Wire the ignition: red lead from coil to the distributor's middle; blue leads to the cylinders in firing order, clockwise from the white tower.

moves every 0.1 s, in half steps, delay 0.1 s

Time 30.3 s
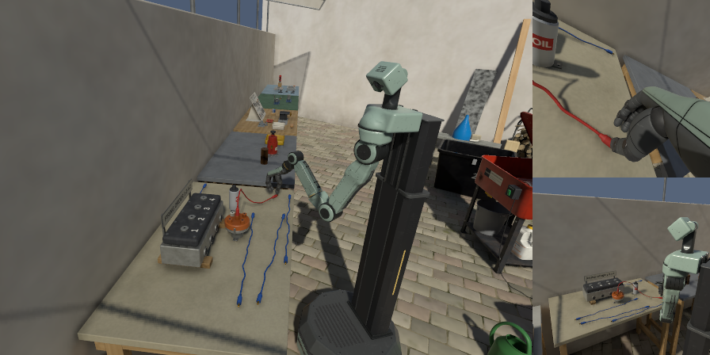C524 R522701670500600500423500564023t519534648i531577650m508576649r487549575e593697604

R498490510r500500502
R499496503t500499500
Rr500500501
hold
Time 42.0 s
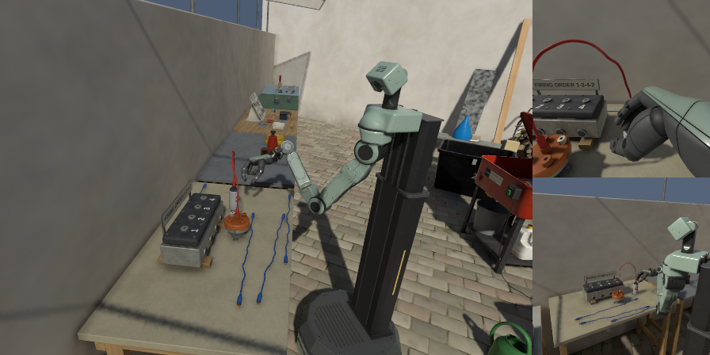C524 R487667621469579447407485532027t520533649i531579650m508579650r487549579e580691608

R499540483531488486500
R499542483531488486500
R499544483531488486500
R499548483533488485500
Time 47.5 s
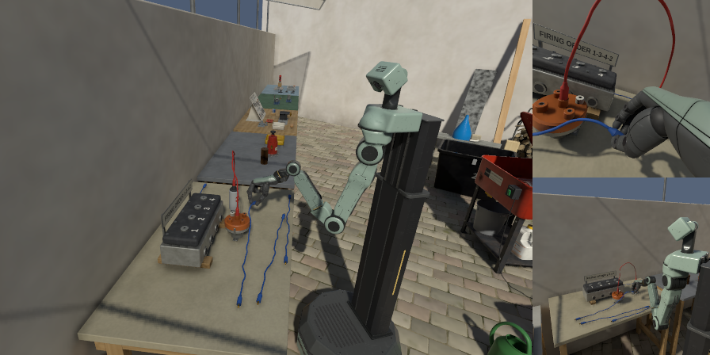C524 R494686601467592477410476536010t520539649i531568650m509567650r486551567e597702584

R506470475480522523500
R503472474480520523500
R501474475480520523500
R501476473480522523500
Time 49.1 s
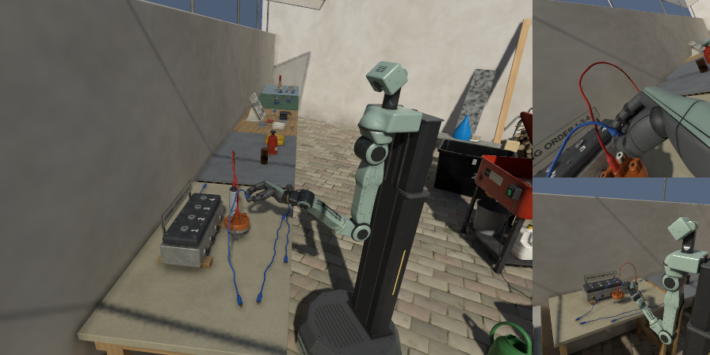C524 R488666573406530481474478594010t520539649i531568650m509568650r486551567e622705574

R486510451478520524500
R488522455482520522500
R489530459482518522500
R493534466484516518500
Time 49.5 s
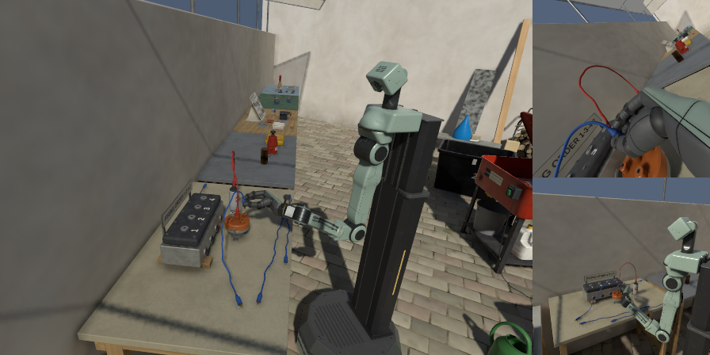C524 R485669563401511494492489599010t520539649i531568650m509568650r486551567e616705572

R495536476486514513500
R497534488491508509500
R498528496495504504500
R500518500
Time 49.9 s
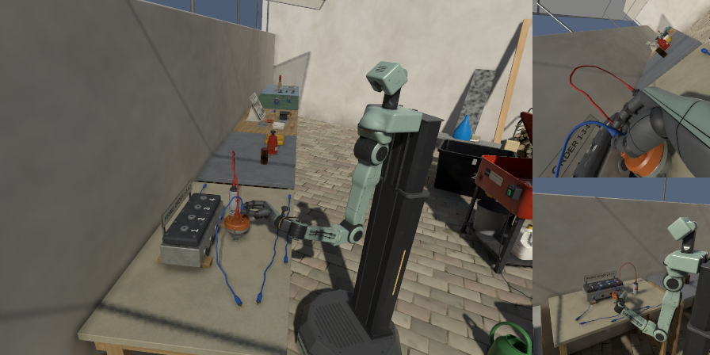C524 R484676559400501502502498600010t520539649i531568650m509568650r486551567e612705569

R500506500498500501500
hold
hold
hold
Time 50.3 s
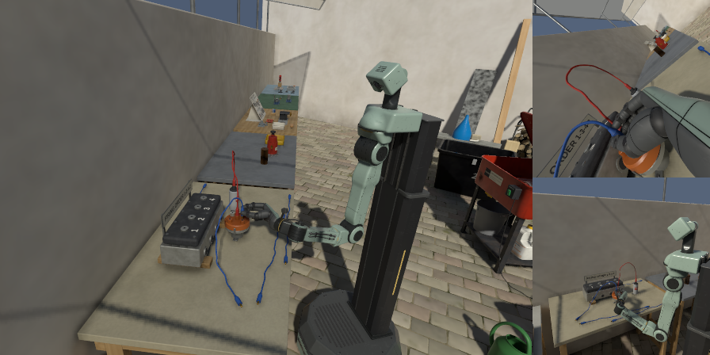C524 R484677559400501502502498600010t520539649i531568650m509568650r486551567e612705569

R501508502499498498500
R502516504
R502516504499500498500
R501512502
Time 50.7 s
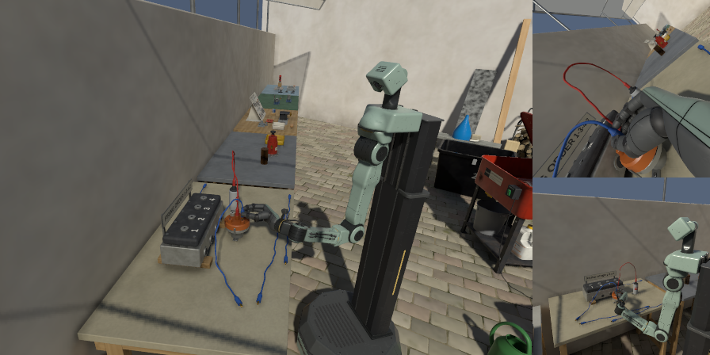C524 R485679559400502501501499600010t520539649i531568650m509567650r486551567e613705570

R500508500
R499506498
R500506500
hold
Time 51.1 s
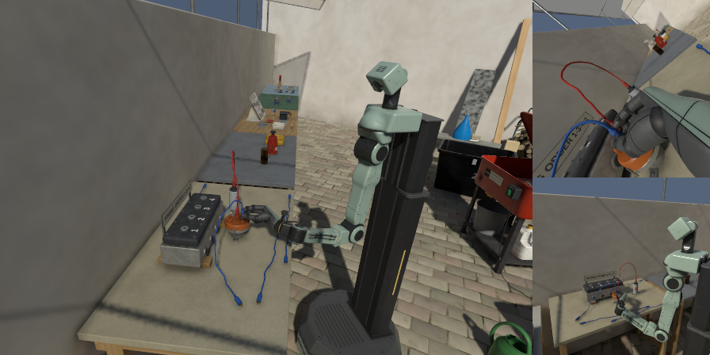C524 R485681560400502502502499600010t520539649i531568650m509568650r486551567e613705570

R500504500
hold
hold
R500506500t503530489i497485494m498486493
R500510500t504536486i496482493m498483491
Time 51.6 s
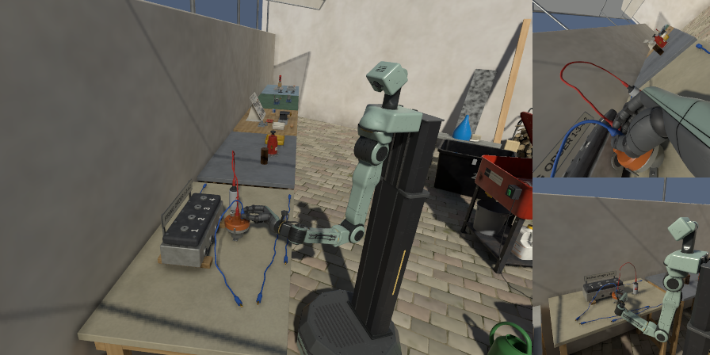C524 R485681560400502502502499600010t520539649i531568650m509568650r486551567e613705570

R500512500t504536485i496482492
R500512500i496481492r500501500
hold
hold
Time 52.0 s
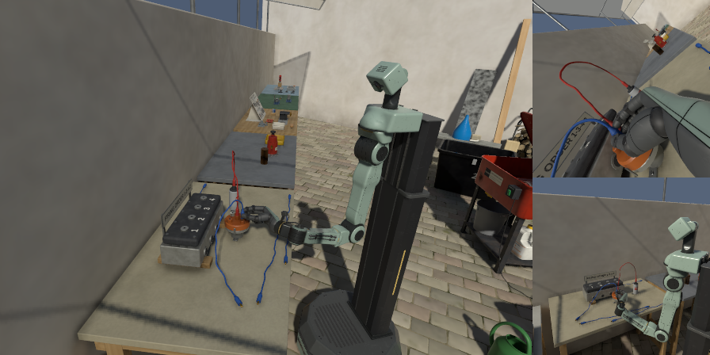C524 R485682560400501502502499600009t521540649i531569650m508568650r486552567e613705570

R499502498t502532487i496482492
R499494498t502529489i496484493m499485492
R500488500t502526490i497485494m499486493
R500484500t502524492i497486495m499487494
Rt502523492i497487495m499488494
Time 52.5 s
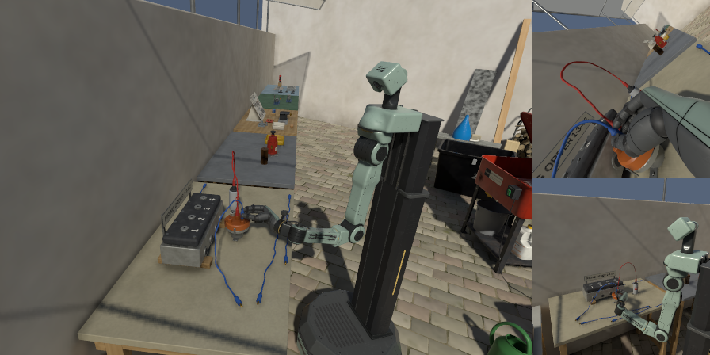C524 R484681560400502502502499600009t520540649i531568650m508568650r486552567e613705570

R500494500t502522492
Rt502522493m499489495
R500500500i498488495
Rt502521493m499490495
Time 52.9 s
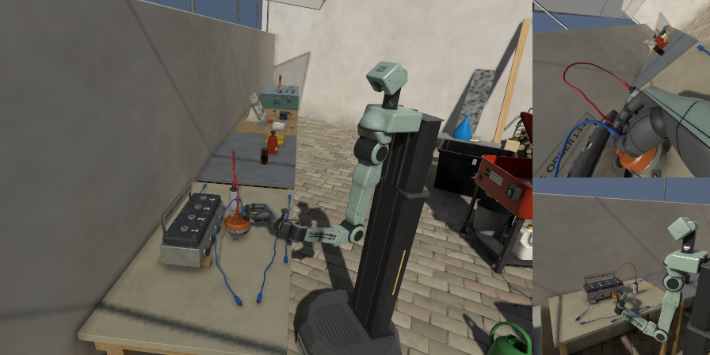C524 R484679560400502502502499600010t520539649i530568650m508567650r486552567e613705570

Ri498489496
hold
hold
hold
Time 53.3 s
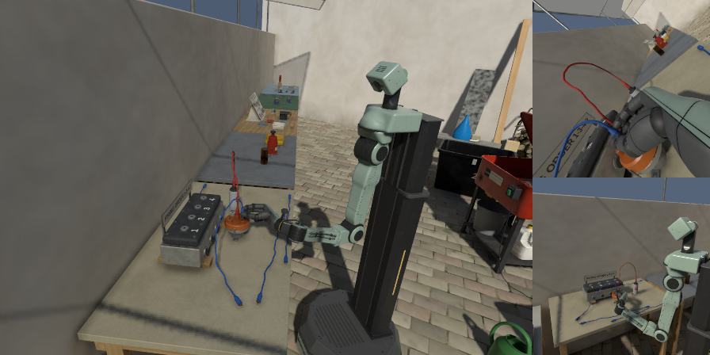C524 R485679560400502502502499600010t519539649i530568650m507567650r486552567e613705570

R501500502504500500500
R500502504507500501500
R499506503
R500508500
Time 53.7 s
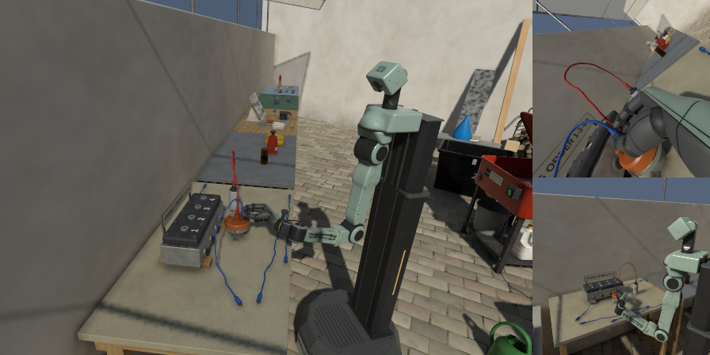C524 R485679560400502502502496600010t519539649i530568650m507567650r486552567e613705570

R500508500
R500508500
R500508500t501521494m500491496
R500508500
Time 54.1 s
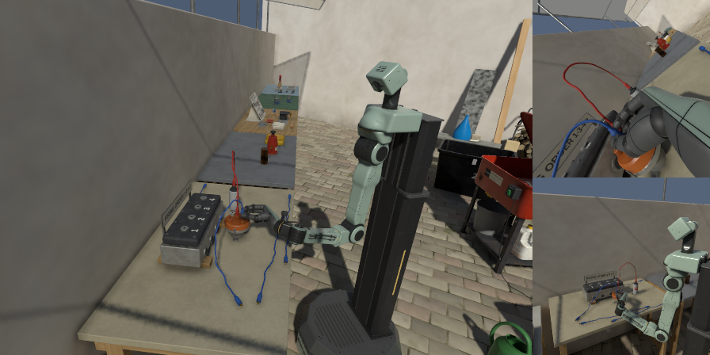C524 R484681560400501502502496600010t520539649i530568650m507567650r486552567e614705570

hold
hold
hold
R501496502
R501488502
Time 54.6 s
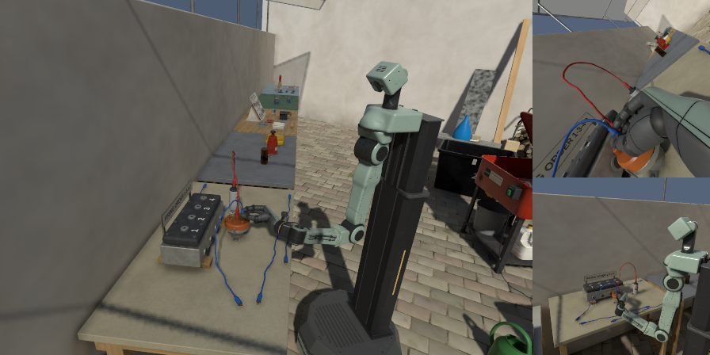C524 R484681560400501502502496600010t520539649i530568650m508567650r486552567e614705570

R500488500t499518494i499490496m500493496
R500494500t500519494m500492496
hold
hold
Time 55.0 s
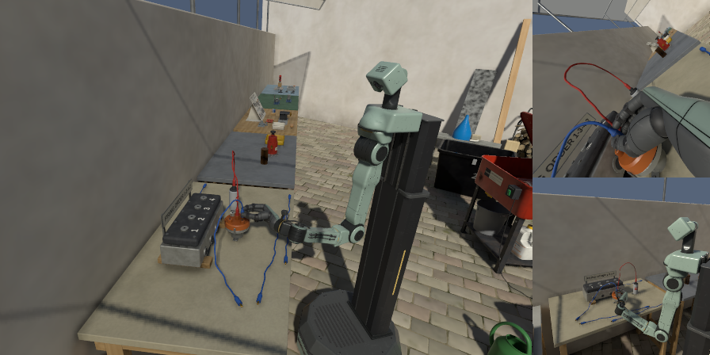C524 R485679560400502502502496600010t518538649i531567650m509568650r486552567e613705570

hold
R500500496
R500500491
R499502494
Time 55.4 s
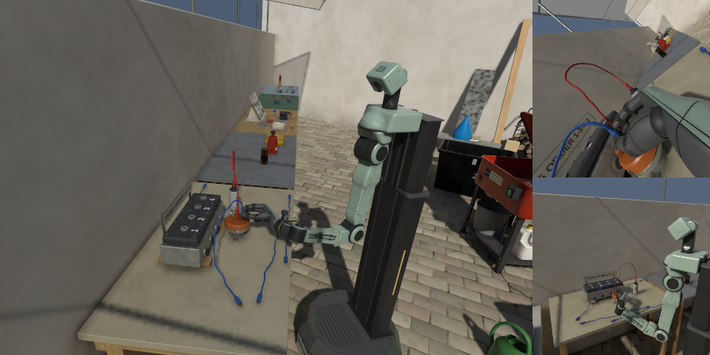C524 R485679559400502502502496600010t518538649i531567650m509568650r486552567e613705570

R499508498
R500510500
R501508502t503519494
R500506500
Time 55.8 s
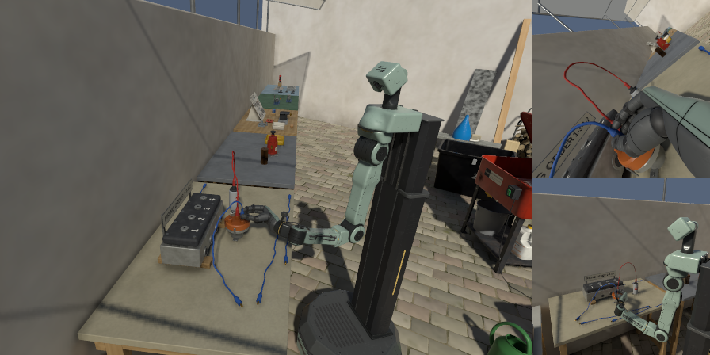C524 R484681559400502502502496600010t519538649i531567650m509568650r486552567e613705570

R500508500t502520494m499490496
Rt502521493i497490496
hold
hold
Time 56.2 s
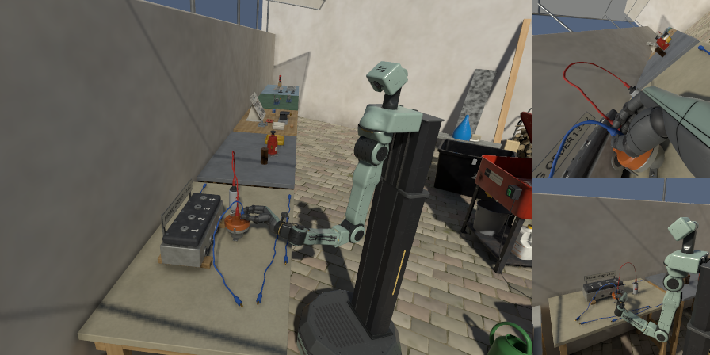C524 R485681559400501502502496600010t520539649i531568650m509568650r486552567e613705570

R498494501
R498486501
R500488500
hold
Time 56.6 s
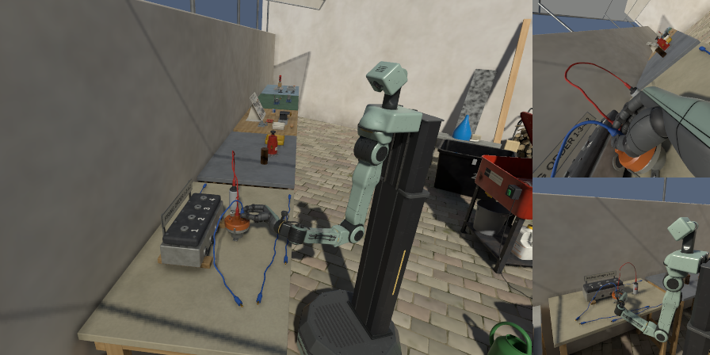C524 R484680559400502502502496600010t519539649i531568650m509568650r486552567e613705570

hold
hold
hold
R496500502
R495500504
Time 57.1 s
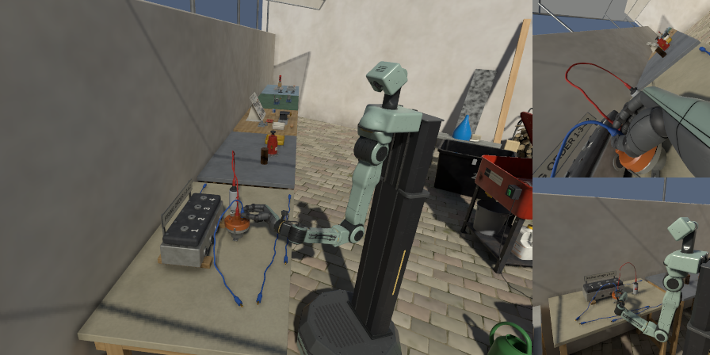C524 R484679559400502502502496600010t519539649i531568650m509568650r486552567e613705570

R497502504
R499506503
R500510500
R500510500
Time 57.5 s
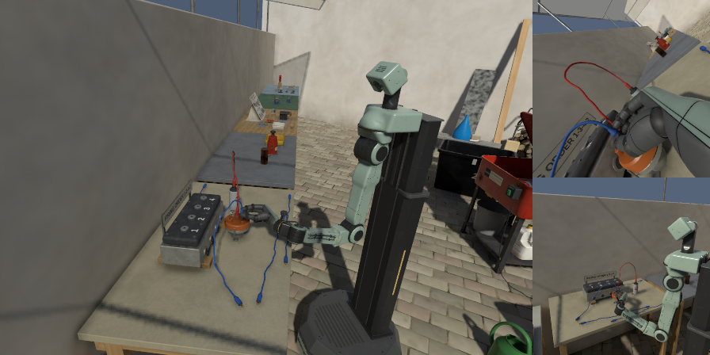C524 R484680560400502502502496600010t519539649i531568650m509568650r486552567e613705570

R500510500
R499510498
R499510498
R499510498501500497500m498489494
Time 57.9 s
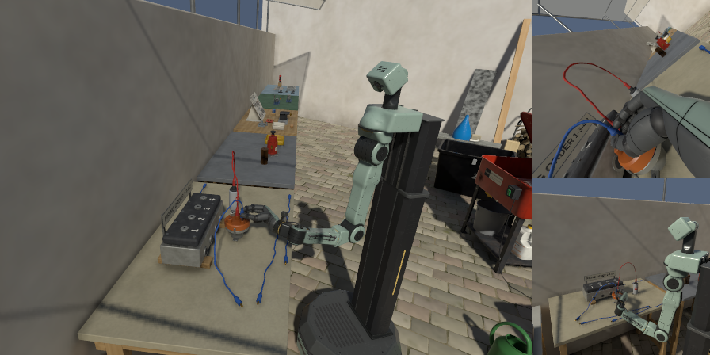C524 R484681560400501502502496600010t520539649i531568650m509568650r486552567e613705570

hold
hold
R498500501
R498492501
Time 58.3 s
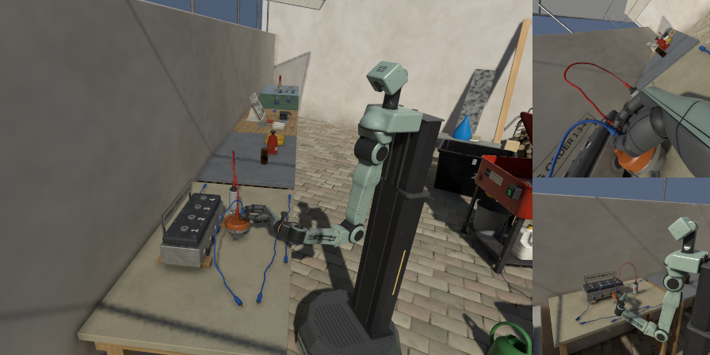C524 R484681560400501502502495600010t520539649i531568650m508568650r486552567e613705570

R499492498
hold
hold
hold
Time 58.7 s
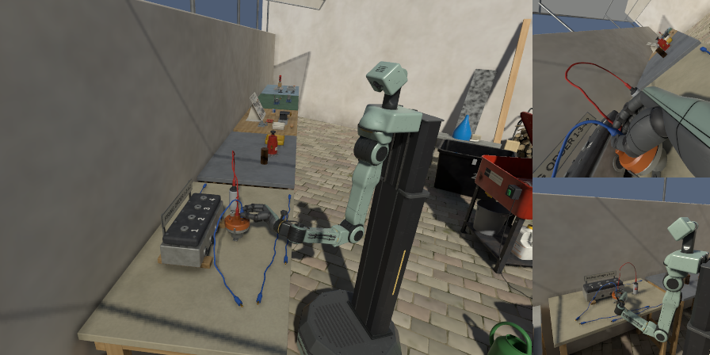C524 R484679559400502502502495600010t520539649i531568650m508568649r486552567e613705570

hold
R504500500
R508500498
R506502499
R502506499
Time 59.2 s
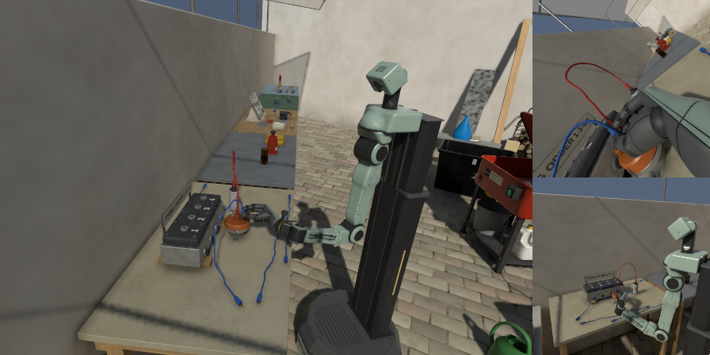C524 R485680559400502502502495600010t520539649i531568650m508568649r486552567e613705570

R500510500m500490496
R500510500
R500510500
R498510501
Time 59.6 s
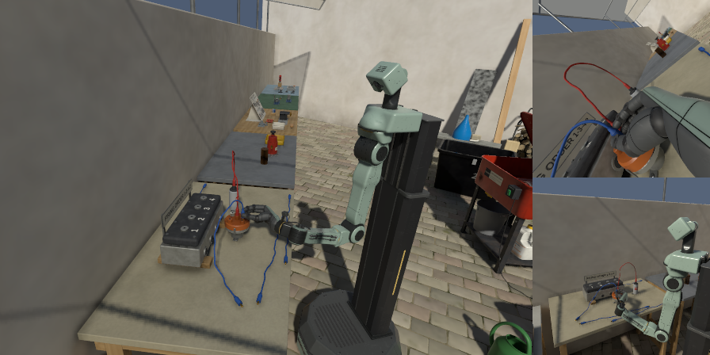C524 R485680559400502502502496600010t521539649i531568650m509568650r486552567e614705570

hold
Rt499521493
hold
hold
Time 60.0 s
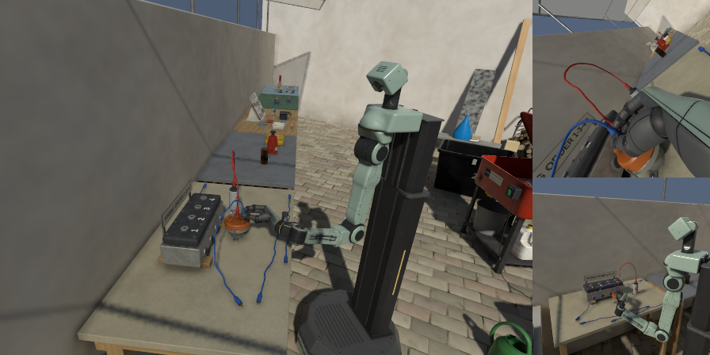C524 R485681559400501502502496600010t521539649i531568650m509567650r486552567e614705570

R498500501
R498492501
R498492501
R500494500
hold
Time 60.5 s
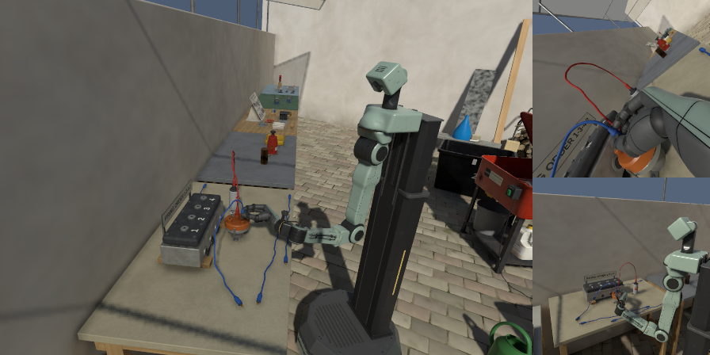C524 R485680559400502502502495600010t520539649i531568650m509568650r486552567e613705570

hold
hold
R494500501
R488500503
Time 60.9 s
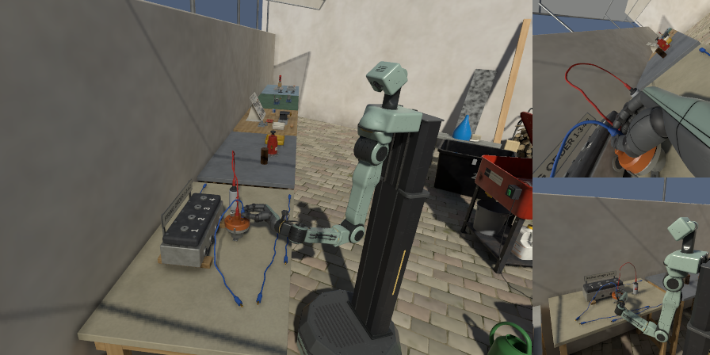C524 R485679559400502502502495600010t520539649i531568650m509568650r486552567e613705570

R490504502
R496508502
R500508500
R502508499
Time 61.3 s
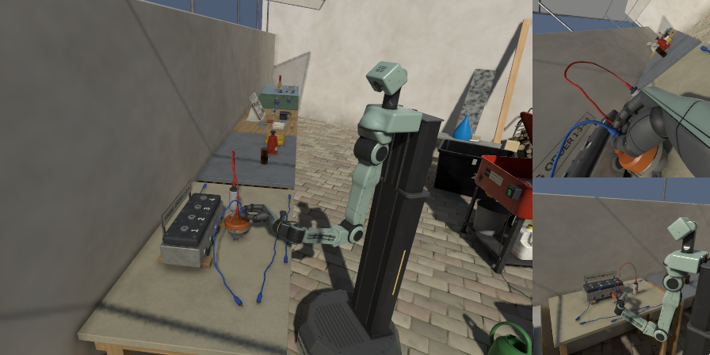C524 R483680560400502502502495600010t520539649i531568650m509568650r486552567e612705570

R502510499
R500510500
hold
hold
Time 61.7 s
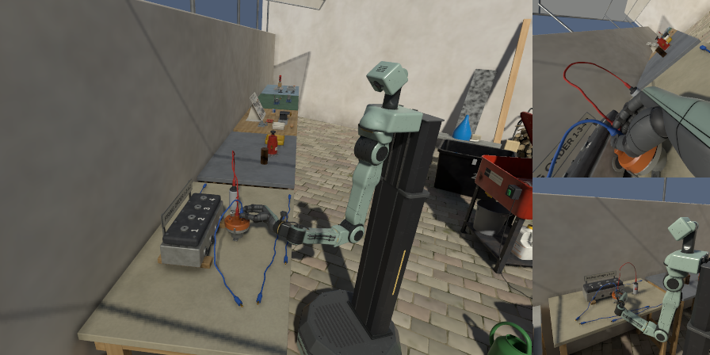C524 R484681560400501502502496600010t521539649i531568650m509568650r486552567e613705570

hold
R499500498
R499492498
R499492498
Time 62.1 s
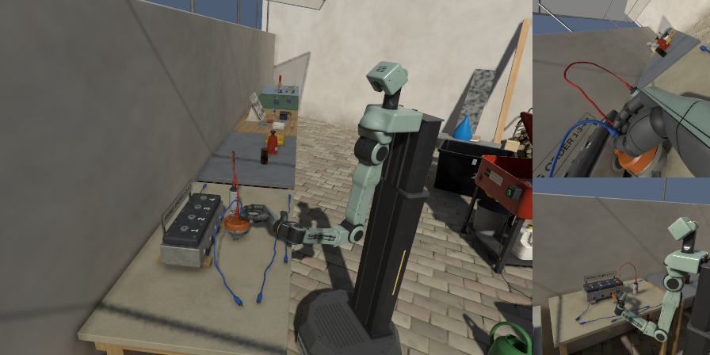C524 R483680560400502502502495600010t520539649i531568650m509568650r486552567e613705570

R500494500
hold
hold
hold
R508500498
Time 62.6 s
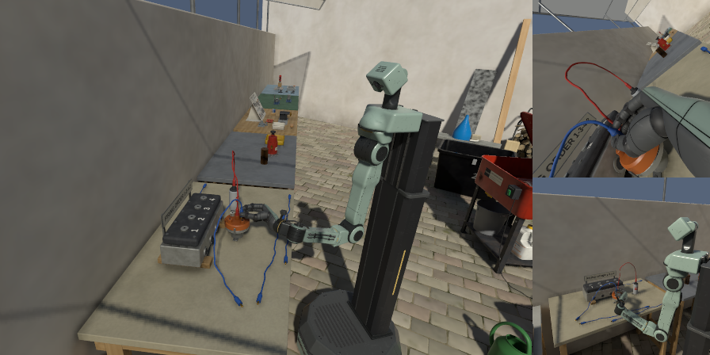C524 R483679560400502502502495600010t520539649i531568650m509568650r486552567e612705569

R516500497
R512502497
R504506500
R500510500
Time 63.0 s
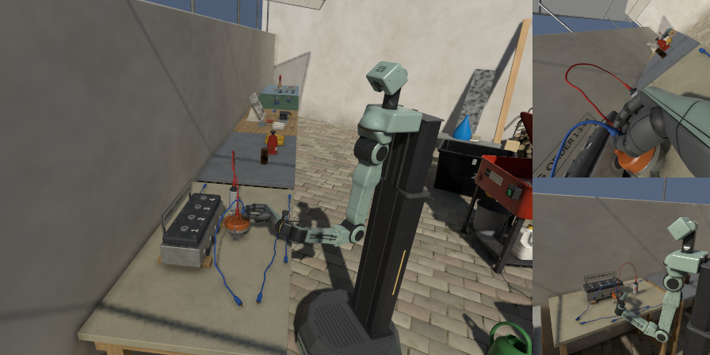C524 R486680559400502502502495600010t520539649i531568650m509568650r486552567e614705570

R500510500
R500510500
hold
hold
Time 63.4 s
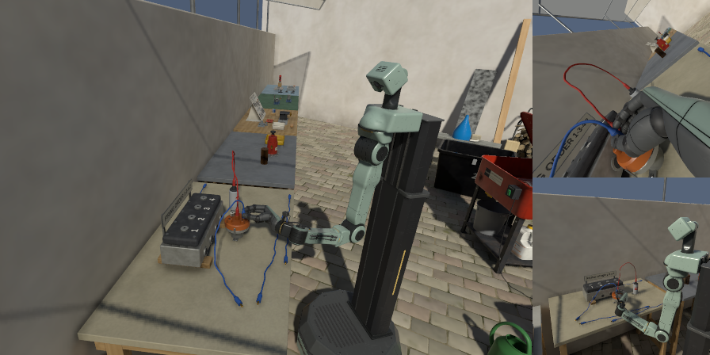C524 R486681559400501502502496600010t520539649i531568650m509568650r486552567e614705570

hold
R500500500t499520494i498490497m498489495
R500492500
R497492499
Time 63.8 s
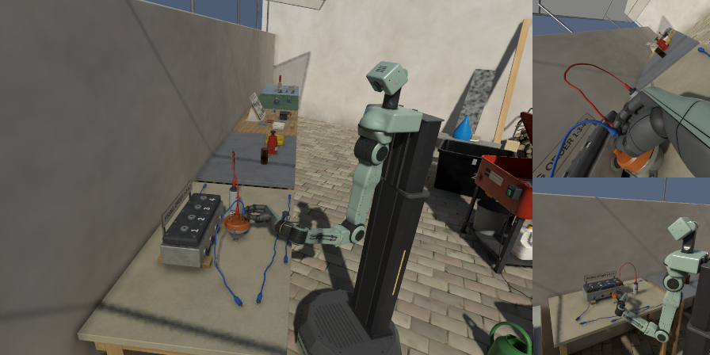C524 R486680559400502502502495600010t519539649i531568650m508568650r486552567e614705570

R500494500
hold
hold
hold
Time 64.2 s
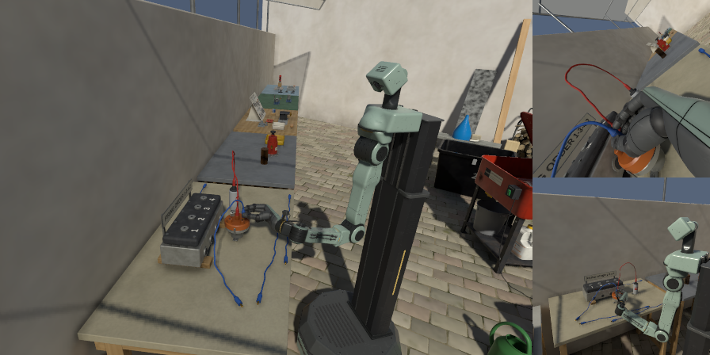C524 R486679559400502502502495600010t519538649i530567650m508568650r486552567e614705570

R494500501
R492500502
R494504501t502521494
R498508501
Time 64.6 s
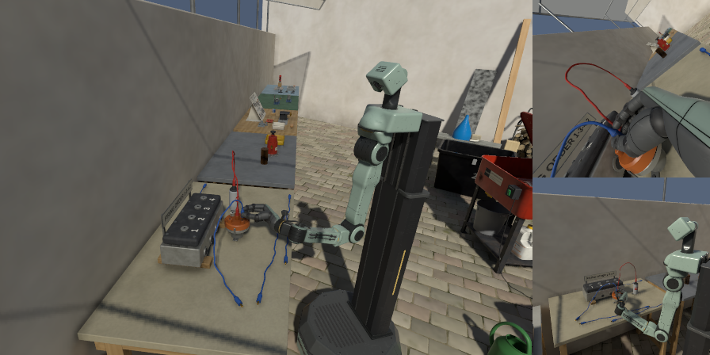C524 R485679560400502502502495600010t519538649i530567650m508568650r486552567e613705570

R500508500
R500508500
R500508500
R500508500
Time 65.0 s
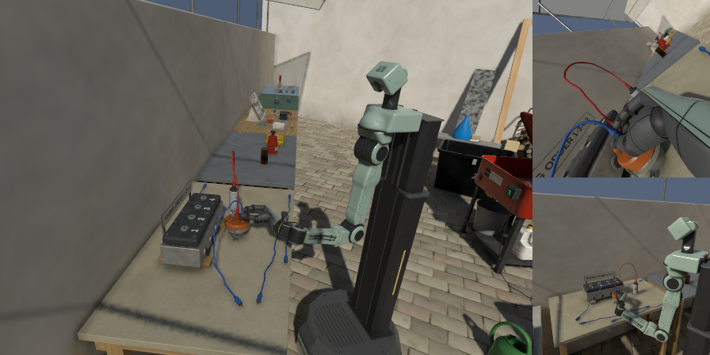C524 R484681559400502502502495600010t520538650i531568650m508567650r486552567e613705570

hold
hold
R499510498t500525491i498488495m499488494
R498518496t502537484i497482492m499483490
R498528496t502539483i496481492m499481490
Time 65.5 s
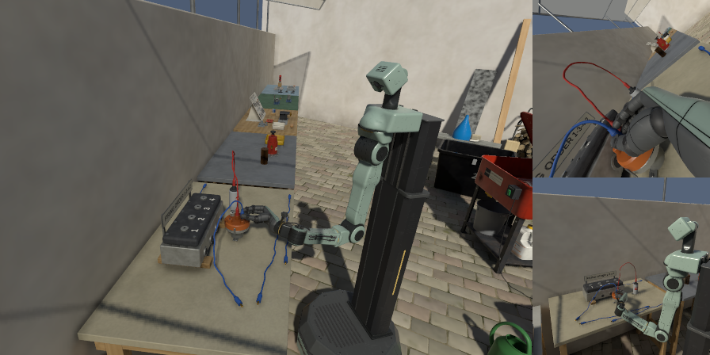C524 R485682559400501502502496600010t520539649i531568650m508567650r486552567e613705570

R499530498t503540482i496481492m498480489
hold
R497518499t502541482i495480492m494481490
hold
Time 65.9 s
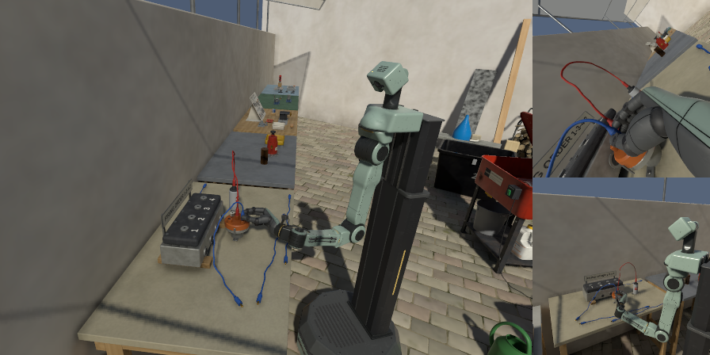C524 R485684559400500502502496600009t523540649i533568650m511568650r486552567e614705570

hold
R496516497
hold
hold
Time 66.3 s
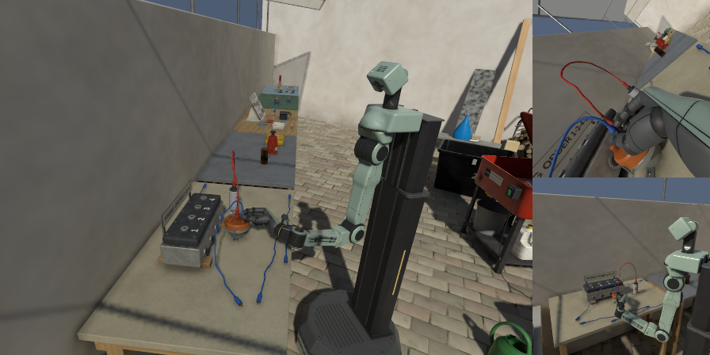C524 R485684559400500502502495600009t524542649i529571651m506568650r486552567e614705570

R495524494t501540480i497475489m500479488
R494530492t501541479
R494526492m498478488
R495518494
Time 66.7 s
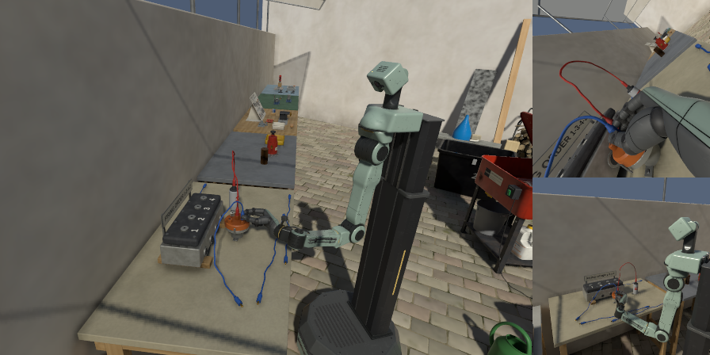C524 R485685559400500502502495600008t528542649i533570651m513569650r486552567e614705570

R493516494
hold
hold
hold
R496508497t497534484i494478491m497480490
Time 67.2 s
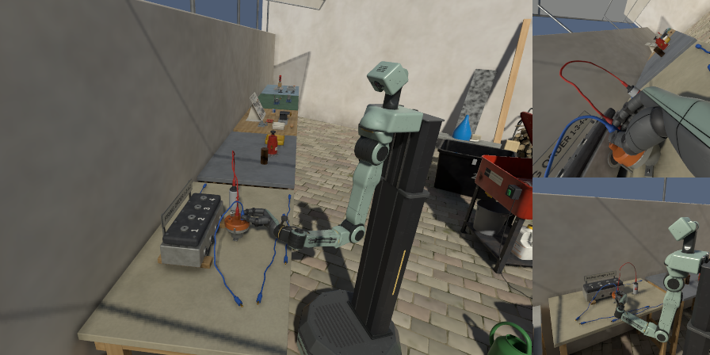C524 R485685559400500502502495600008t527543649i533571651m509569651r486552567e613705570

R500500500t497524491i496484495m498486494
R500500500t500508497i499495498m500495498
Rt502500500i501500500m503500500
Rt501500500i501501500m501501500
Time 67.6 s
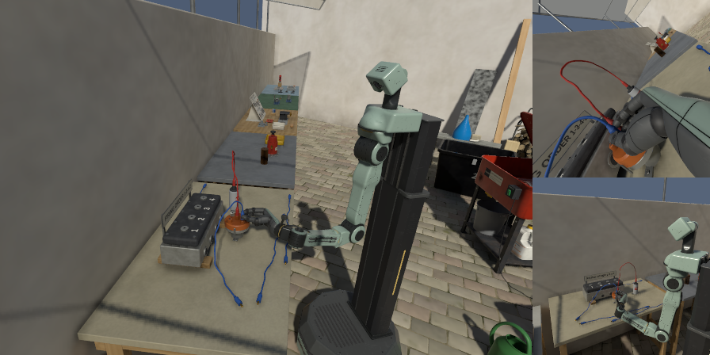C524 R485684559400502502502495600010t526541649i532571651m508569651r486552567e614705570

Ri501501500m501501500
Rt500501499i501501499
Rt500499499i500503499m500503499
Rt498495499i499507499m500507499r500498503
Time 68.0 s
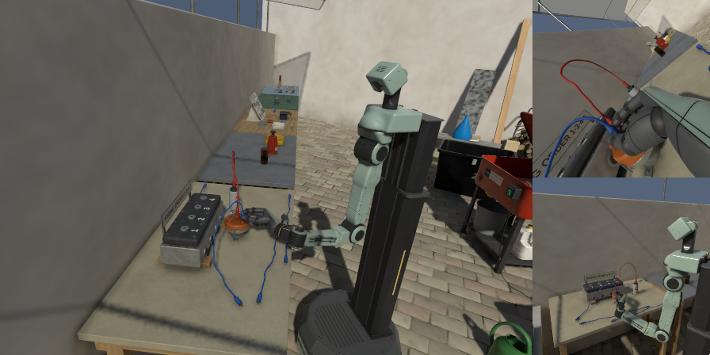C524 R485685559400502502502495600014t527540649i533573651m509571651r486552567e614705570

Rt494493500m499508499r500497507
Rt494496500i499503499m499504499r500497508
Ri499499500m499500500r500499507
R500498500t497501500r500500505
